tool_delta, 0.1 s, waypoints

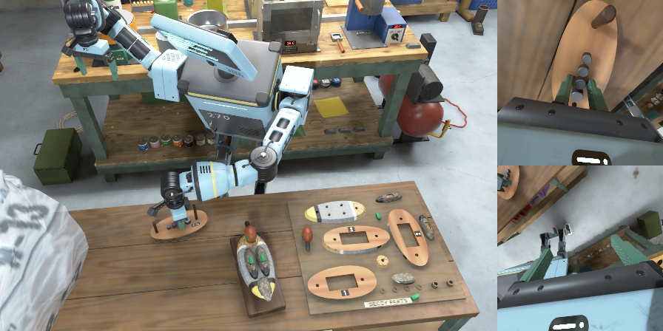R -518 777 1139, 0 100 0, -96 0 27, 110. L -264 1193 813, 0 100 0, -37 0 93, 29. Base. Camera 1221, -1 74 67, 100 1 0

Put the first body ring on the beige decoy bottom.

R500500500500500500500 L500500473501499499500 B500500500
